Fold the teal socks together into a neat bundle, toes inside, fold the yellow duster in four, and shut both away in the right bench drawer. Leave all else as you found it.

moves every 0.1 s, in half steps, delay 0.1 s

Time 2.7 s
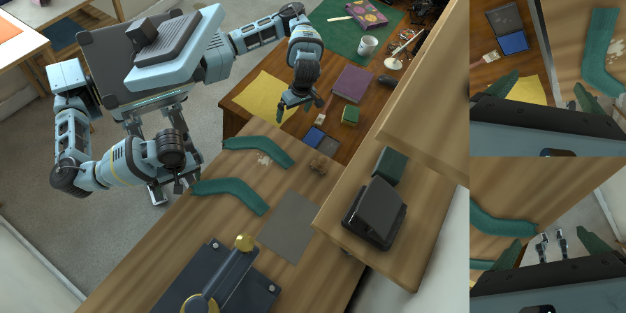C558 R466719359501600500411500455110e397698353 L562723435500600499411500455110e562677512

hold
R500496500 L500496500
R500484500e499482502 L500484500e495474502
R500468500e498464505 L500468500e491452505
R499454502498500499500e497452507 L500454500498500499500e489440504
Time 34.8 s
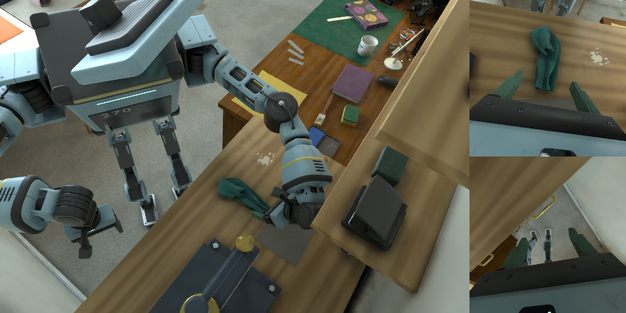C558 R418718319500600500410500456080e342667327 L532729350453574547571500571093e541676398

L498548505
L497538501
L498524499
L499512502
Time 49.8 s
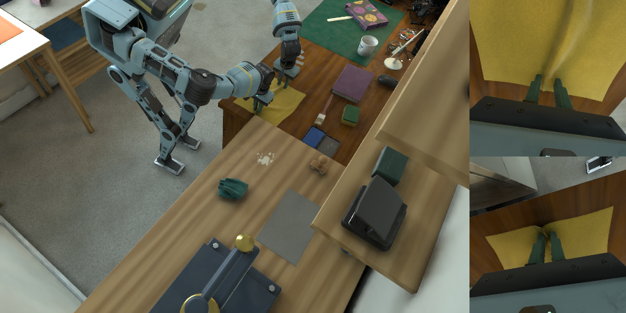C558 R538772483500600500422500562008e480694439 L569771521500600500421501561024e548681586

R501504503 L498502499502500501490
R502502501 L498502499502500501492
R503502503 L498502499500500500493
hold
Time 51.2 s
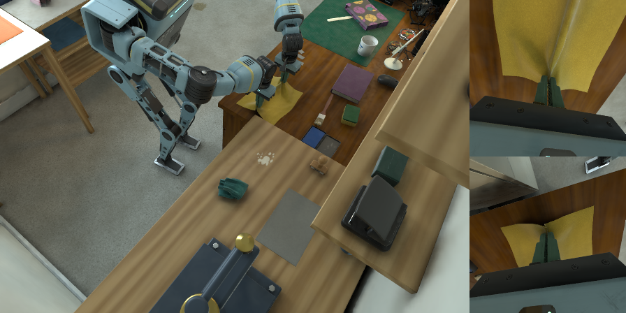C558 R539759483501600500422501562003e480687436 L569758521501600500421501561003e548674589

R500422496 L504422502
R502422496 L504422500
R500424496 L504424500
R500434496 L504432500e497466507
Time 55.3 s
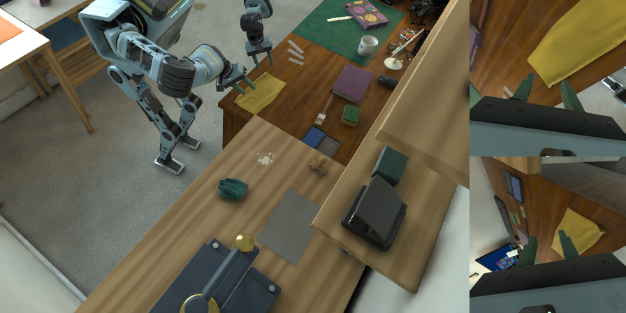C558 R528735478572569503431572504043e459661412 L546747528536593488407536497052e547677605

R523460458500466489500e419512445 L495484476497468516500
R523460458500464489505e425510456 L497484477498468514505
R523462458500464489500e436500467 L496484479500466515500
R521462457500464489503e450486480 L496482479500466515504
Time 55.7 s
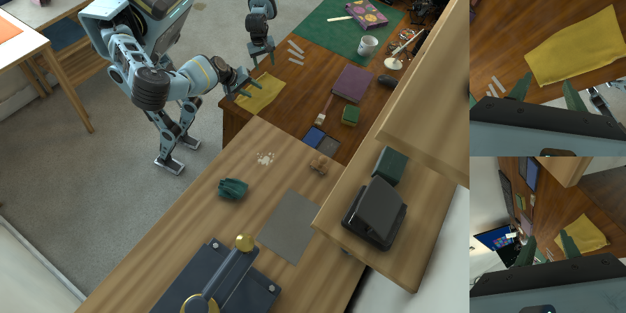C558 R533726468574563522438578487048e443662402 L545743523527596495407524472062e548676599

R520464459499466488500e464470488 L497482477498468514500
R518464464500470489500e483448504 L496484474498468514505e503500488
R511478479501482494500 L497484477498466514500
L498482475498466514504
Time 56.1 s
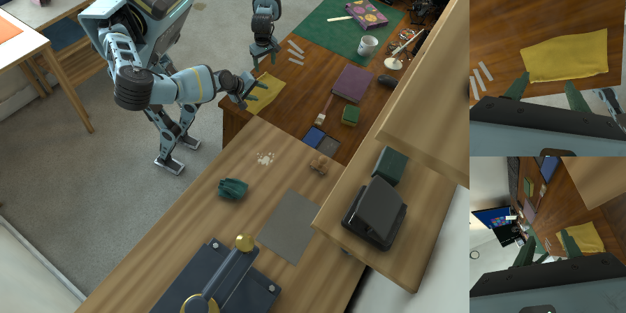C558 R537718460572557539449582473051e438653402 L544739518516599499415513450071e548676593

L498484475498466514500
L497482472498468514505
L496482474498468514500
L497484477499468513500
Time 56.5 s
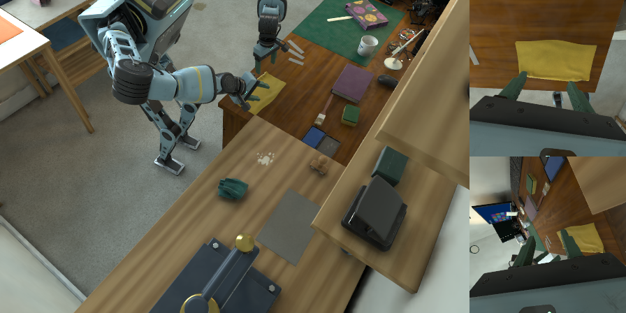C558 R537718460572557540450582473051e439653402 L544736513506600500427505432080e548676589

L499490487499480508500
hold
hold
L499528497500500500500
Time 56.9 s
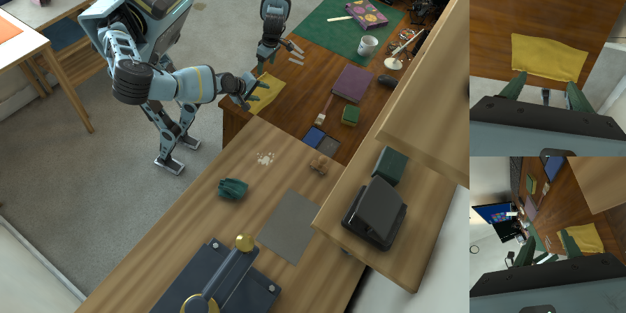C558 R537718460572557540450582473051e439653402 L543734510500600500438500421080e548676587

L498558495500498500500e499522493
L497582497
L497594497501496498500
L495602496
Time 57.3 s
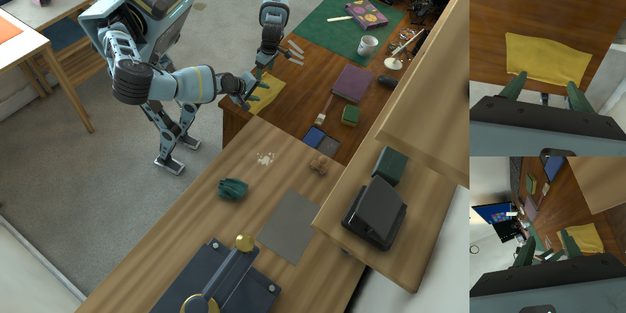C558 R537718460572557540450582473051e439653402 L543747509500600500439500421080e547684585

L495598496500496500500
L497584497e491540490
L498566499e493528490
L498544499
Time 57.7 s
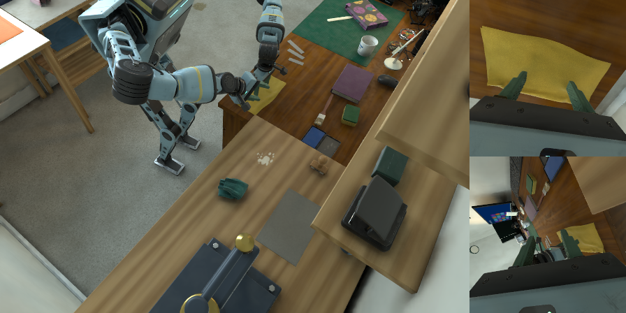C558 R537718460572557540450582473051e439653402 L542767508499600501441500419080e545693582

L500526500
L500512500
hold
hold
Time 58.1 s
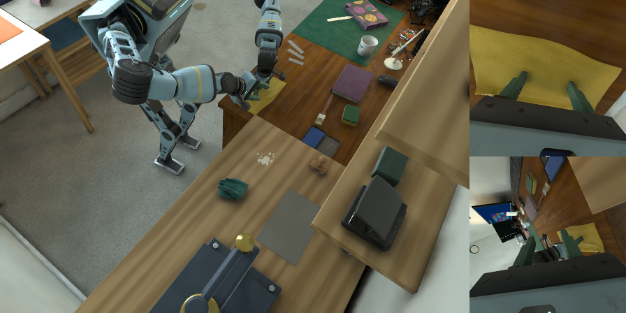C558 R537718460572557540450582473051e439653402 L542771508500600500441499419080e545695582

R501500498 L499506502501500498490
L498504504501500498490
L498504504502500501490
L498504505502500501490
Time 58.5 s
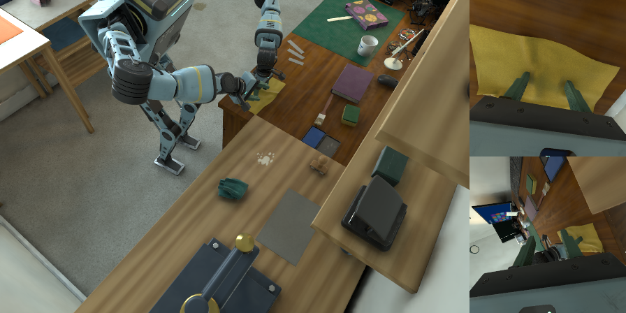C558 R537718460572557540450582473051e439653402 L542771508500600500441500419068e545695582

L496504505500500500490
L497504503501500498490
L498504504502500501490
L498504504502500501490
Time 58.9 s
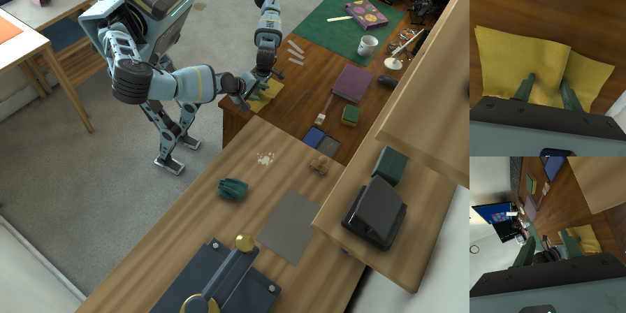C558 R537718460572557540450582473051e439653402 L541771508500600499441500419048e545695582

L498504505502500501490
L496504505502500501490
L496504505502500501490
L498504504500500500490
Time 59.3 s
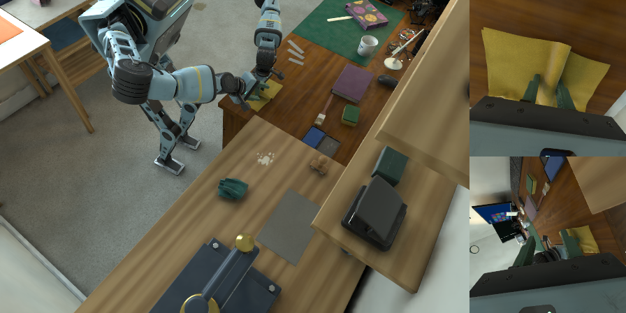C558 R537718460572557540450582473051e439653402 L541771508500600500441500419028e545695582

L498504504500500500490
L498504504502500501490
L496504505502500501491
L496504505500500500494
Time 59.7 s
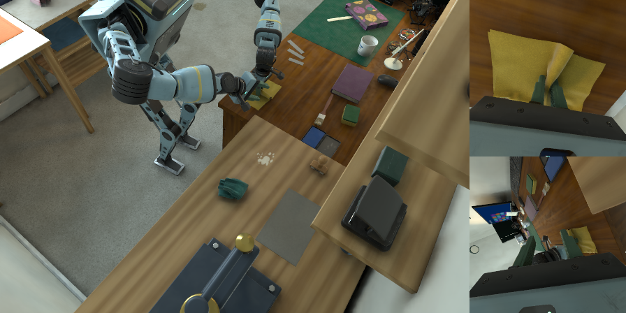C558 R537718460572557540450582473051e439653402 L541771509500600500441500419010e545695583

L497504503500500500495
L495500502
L497486503
L499468502
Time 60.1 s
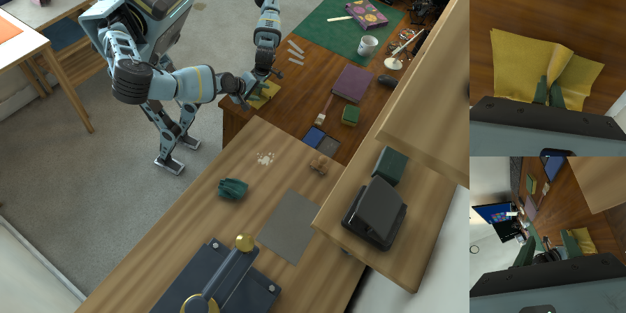C558 R537718460572557540450582473051e439653402 L540770510500600500441500419007e545695584

L501452498
L500448500
L500450500e506470501
L500458500e506472501
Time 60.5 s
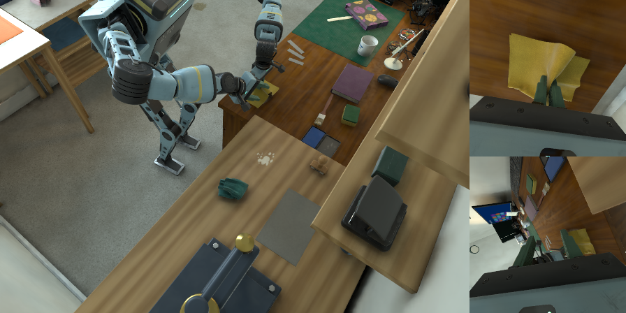C558 R537718460572557540450582473051e439653402 L540760510500600500441500419006e546691585

L501476498
hold
hold
hold
L500472500
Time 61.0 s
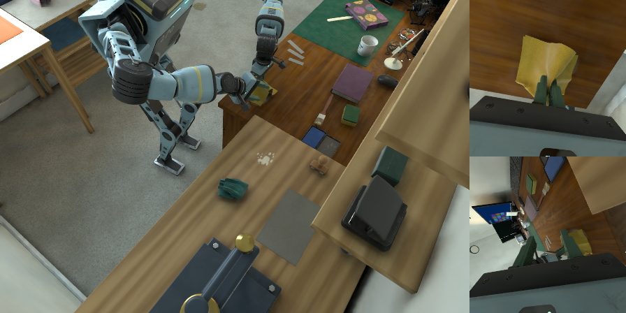C558 R537718460572557540450582473051e439653402 L540756509500600500441500419006e547687585

L500442500
L500422500
L499414502500498500500
L497410507500490500500e504450511
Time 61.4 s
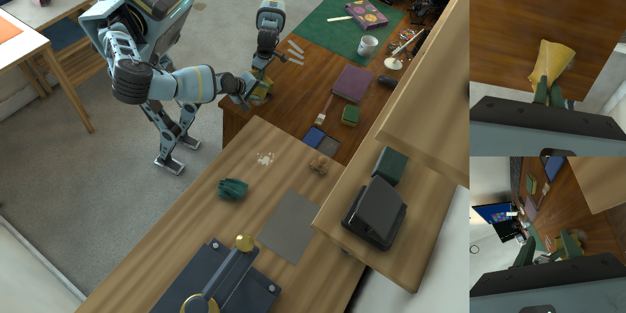C558 R537718460572557540450582473051e439653402 L540746509500600500441500419006e548682586

L492416518502482501500
L488432527502472501500
L486454537500466500500
L485464539500464500500
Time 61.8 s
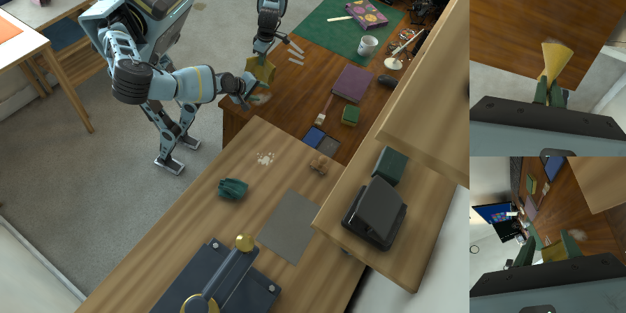C558 R537718460572557540450582473051e439653402 L538728513500600500452500412006e548673589

L484470541500462500500
L483472538500462500500
R498500504 L483472538501464503500e497480538
R493504525500498500500 L483472538501464503500
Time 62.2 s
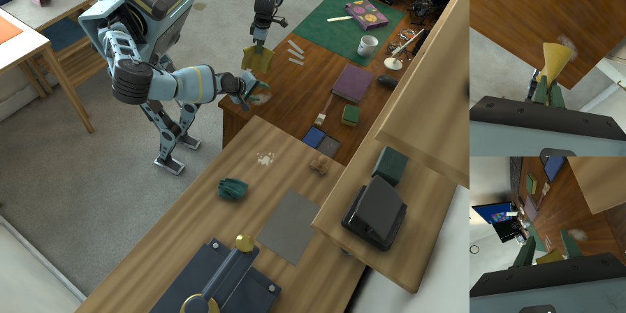C558 R537718460572557540450582473051e439653402 L535721522501600500479500402006e548670598

R486510551500494500500 L483472538500462500500
R479516572500492500500 L485470539500462500500
R474518589500490500500 L484470541502464501500
R472518595500488500500 L482472540502464501500
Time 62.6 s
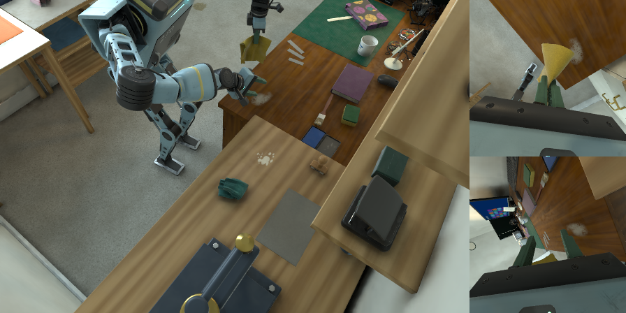C558 R534720470570557542451582471051e440660401 L531715531500600500507500400004e547666606

R472518595500488500500e539540515 L483472538500462500490
R472520595500488500500e544536519 L485472539500462500500
R473520597500488500500e550540526 L485470539500464500500
R474520595500488500500e552542531 L482472540502464501500
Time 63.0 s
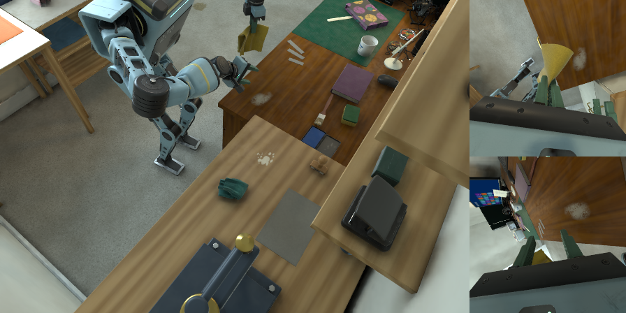C558 R527725493566558549454582466051e452671406 L527708541500600500538500407004e544662616

R472518593500488500500e552540536 L482472540502462501500
R476516579500490500500e545536533 L483472538500462500500
R482510560501492498500e534526528 L487474536500466500500
R490506533 L491484520500480500500
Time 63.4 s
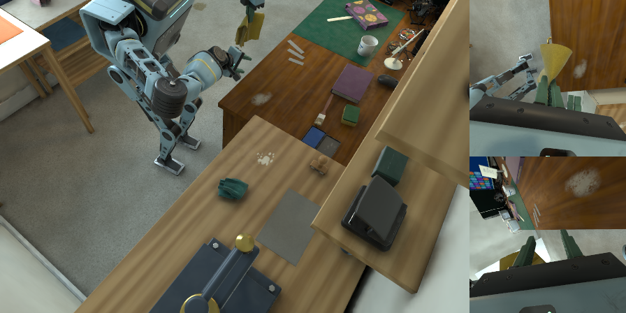C558 R522729512562558554457582462051e461679413 L523702549501600500562499422004e540659624

R496502509
hold
hold
hold
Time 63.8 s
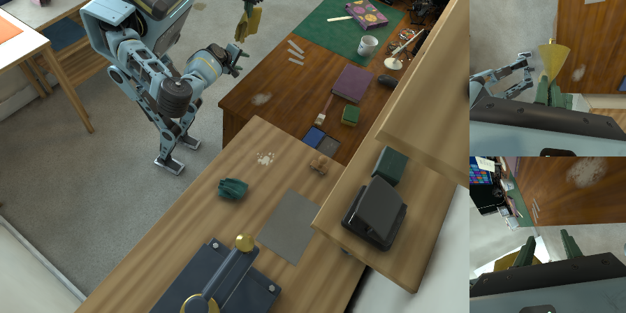C558 R521729514561557555457582462051e462680414 L522700551501600500566500425004e540659625

hold
R500500500
hold
hold
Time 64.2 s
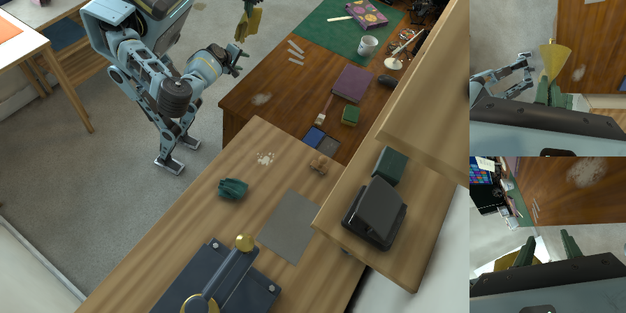C558 R521729514561557555457582462051e462680414 L522700551500600500566500425004e540659625

hold
hold
hold
hold
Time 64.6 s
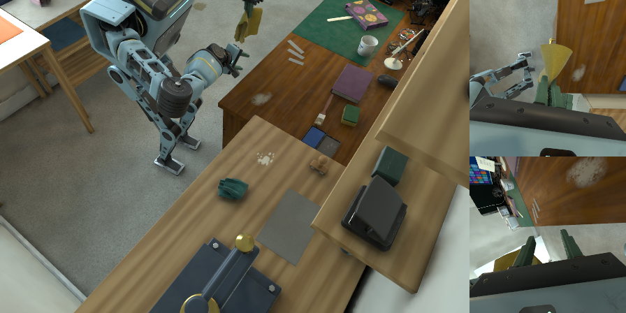C558 R521729514561557555457582462051e462680414 L522700551500600500566500425004e540659625

hold
hold
hold
hold
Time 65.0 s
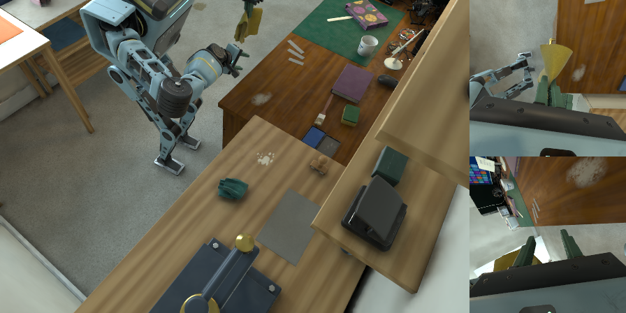C558 R521729514561557555457582462051e462680414 L522700551500600500566500425004e540659625

hold
hold
hold
hold
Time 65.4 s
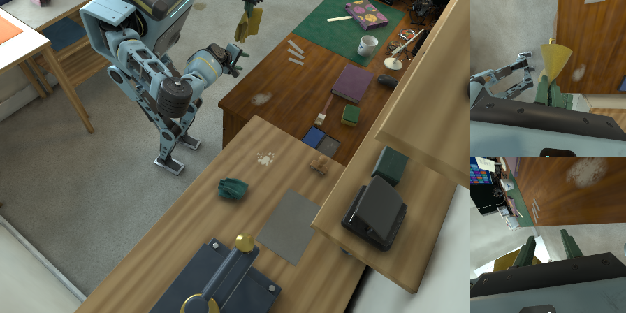C558 R521729514561557555457582462051e462680414 L522700551501600500566500425004e540659625

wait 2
B500499499
B501497493
L500500500 B502492483
B503487470
B505481458
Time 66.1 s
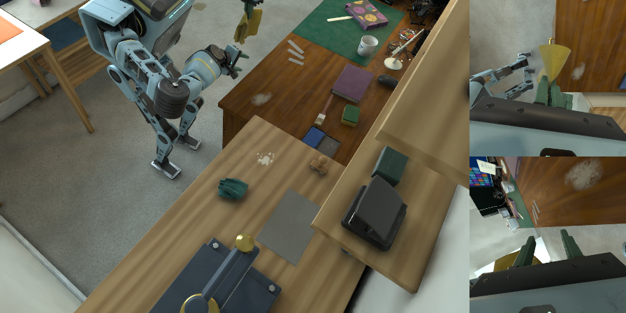C558 R520729509563557552456582463051e455680409 L522701546500600500564499423004e543659616

B506476447
B506472439
B507469432
B507467427
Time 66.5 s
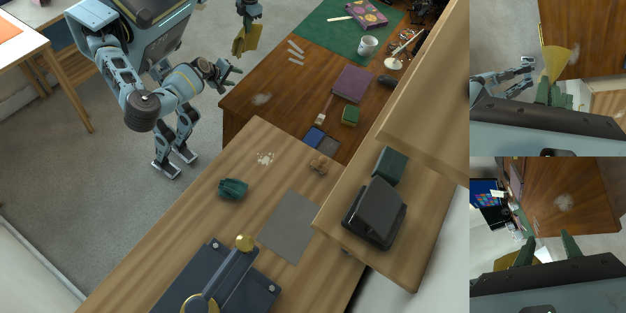C558 R510729482571557541451582471051e427680393 L519701518500600500550500413004e551659581

B507465424
B507465424
B507466426
B506469430
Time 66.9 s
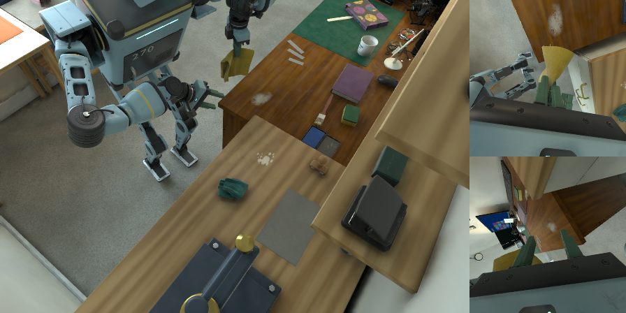C558 R489729448579557524445582483051e389680381 L506701481500600500529500404004e552659536

B506471436
B506475443
B505479453
B504484464
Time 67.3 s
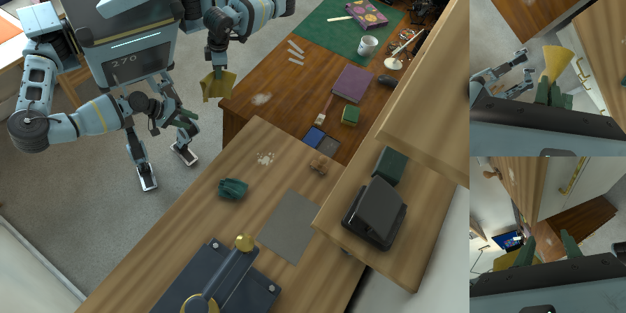C558 R469729428582557510444582493051e364680379 L492700457500600500512500401004e548659509

B503489476
B501495488
B502498493
B507498487
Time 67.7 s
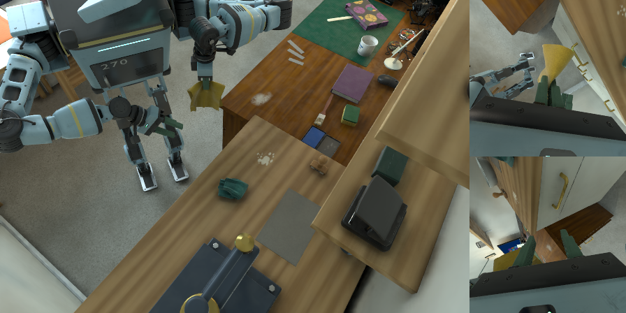C558 R459729419582557503443582498051e349680379 L483700447500600500504500400004e544659493

B513496474
B520494460
B525491449
B530489441
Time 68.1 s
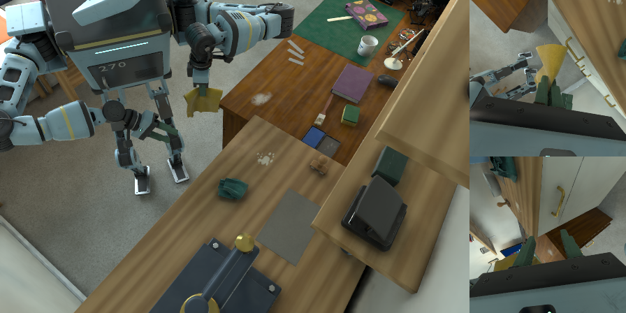C558 R452729408582557496443582503051e337680377 L479700433500600499495499400004e543659469

B533488434
B535487428
B536486424
B537486424
